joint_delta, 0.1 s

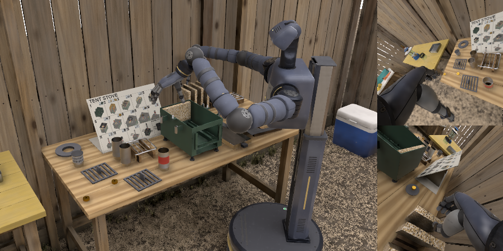R joints 70 67 -62 52 110 -73 -62, 570 -556 924, 1 0 -100, 76 65 0, 31, tips 15 24 124, 21 70 125, 4 69 125, -13 70 122, -28 72 109. L joints 98 51 -61 97 73 -98 40, 566 273 1174, 0 0 -100, -100 0 0, 96, tips 15 12 123, 21 -106 124, 4 -106 125, -13 -107 122, -28 -104 102. Torso joints 651. Base. Camera 383 1766 1836, 6 -89 -46, -100 -7 1

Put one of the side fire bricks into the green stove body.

R491492500489501506498500t500500500i500499500m500500500r500500500l500500500 L500499500499500500500500 B500500500
